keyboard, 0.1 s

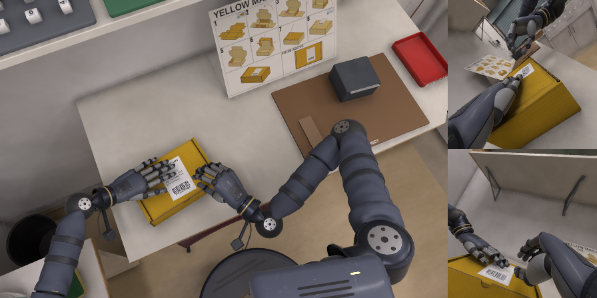R -66 960 267, -75 53 39, -28 -80 54, 18, tips 15 31 124, 21 63 125, 4 63 125, -13 63 122, -27 65 109. L -223 1059 266, 25 94 21, -80 33 -51, 30, tips 55 -104 74, 27 -143 97, 4 -154 101, -17 -145 98, -40 -123 85. Base. Camera 1945, 0 94 35, 100 0 0

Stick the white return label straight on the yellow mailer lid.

R> d3 f4 w15 L> x15
